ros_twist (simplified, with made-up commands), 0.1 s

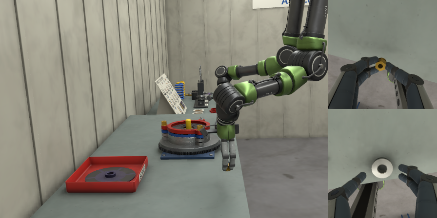R 426 -299 53, 0 0 -100, -9 -100 0, 72, tips 0 -45 145, 12 44 146, -12 44 146. L 424 419 78, -1 8 -100, 17 -98 -8, 11, tips 0 13 144, 12 -17 146, -12 -14 145. Base. Camera 437 1609 519, 15 -97 -20, -99 -14 -6

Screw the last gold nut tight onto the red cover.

right_twist: {linear: {x: 0.000, y: 0.000, z: 0.000}, angular: {x: 0.00, y: 0.00, z: 0.00}}
right_gripper: {position: 0.072}
right_thumb: {thumb_x: 0.000, thumb_y: 0.000, thumb_z: 0.000}
right_index: {index_x: 0.000, index_y: 0.000, index_z: 0.000}
right_middle: {middle_x: 0.000, middle_y: 0.000, middle_z: 0.000}
left_twist: {linear: {x: 0.018, y: -0.099, z: 0.181}, angular: {x: 0.04, y: 0.00, z: 0.22}}
left_gripper: {position: 0.000}
left_thumb: {thumb_x: 0.000, thumb_y: -0.020, thumb_z: -0.010}
left_index: {index_x: 0.000, index_y: 0.010, index_z: -0.010}
left_middle: {middle_x: 0.000, middle_y: 0.020, middle_z: 0.000}
cmd_vel: {linear: {x: 0.000, y: 0.000}, angular: {z: 0.00}}
